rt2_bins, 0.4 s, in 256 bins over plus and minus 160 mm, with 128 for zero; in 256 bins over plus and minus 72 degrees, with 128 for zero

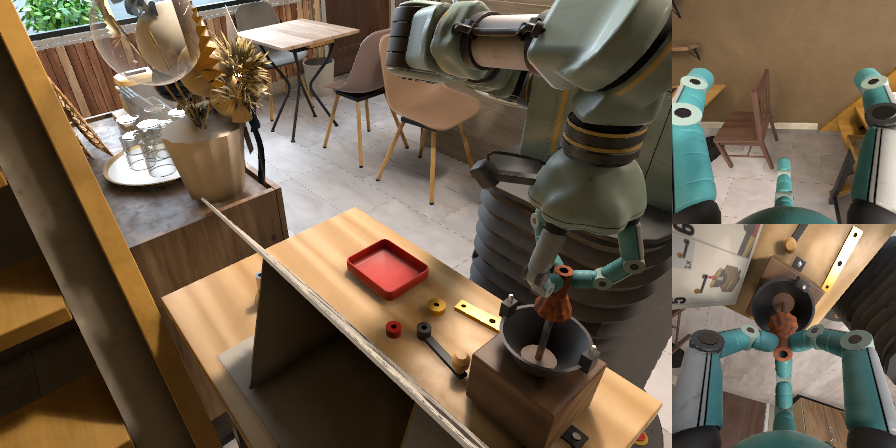R 427 155 208, 0 0 -100, -100 -4 0, 12, tips 0 -15 132, 12 6 132, -12 7 132. L 399 508 381, 99 14 -7, 15 -89 43, 142, tips 0 82 147, 71 -41 147, -71 -41 147. Base. Camera 802 324 540, -43 -70 -57, -82 56 -7

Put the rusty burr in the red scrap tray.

0 127 102 149 128 128 128 255 128 128 128 128 128 128 128 128 128 128 128 128 128 128 128 0 128 128 128 128 128 128 128 128 128 128 128 128
